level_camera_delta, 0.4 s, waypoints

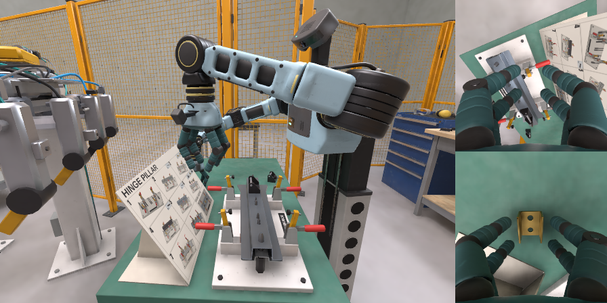R -161 448 924, 0 100 0, 86 0 50, 48, tips 18 -33 131, 19 32 131, -19 32 132, -19 -32 131. L -56 159 448, 0 100 1, -91 0 42, 26, tips 19 22 131, 19 -21 131, -19 -21 131, -19 21 131. Base. Camera 487, -1 29 96, 100 2 0

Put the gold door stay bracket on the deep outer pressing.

R500516500500500500477t500512500i500488500m500487500r500512500 L500500500500500500501t500500500i500500500m500500500r500500500 B500500500
